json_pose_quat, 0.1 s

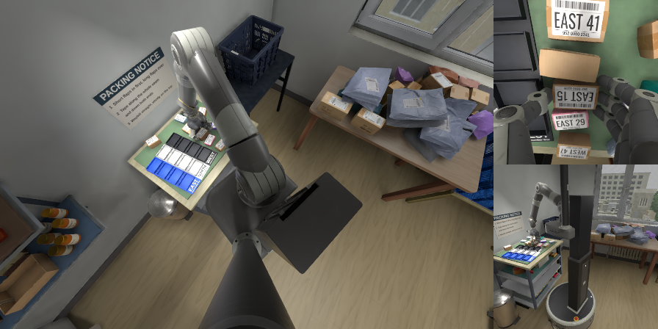R 618 -43 56, 1 0 -100, 30 -95 0, 73, tips 0 -50 176, 30 44 178, 0 46 178, -30 44 178. Base. Camera -18 120 983, 27 -24 -93, -66 -75 0
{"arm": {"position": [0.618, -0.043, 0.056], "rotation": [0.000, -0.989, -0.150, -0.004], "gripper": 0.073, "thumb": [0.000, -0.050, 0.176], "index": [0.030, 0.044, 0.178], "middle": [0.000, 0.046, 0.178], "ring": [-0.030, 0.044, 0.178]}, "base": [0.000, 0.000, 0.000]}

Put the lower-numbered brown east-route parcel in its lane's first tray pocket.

{"arm": {"position": [0.617, -0.042, 0.068], "rotation": [0.000, -0.988, -0.155, -0.004], "gripper": 0.058, "thumb": [0.000, -0.043, 0.175], "index": [0.030, 0.041, 0.177], "middle": [0.000, 0.043, 0.177], "ring": [-0.030, 0.041, 0.177]}}
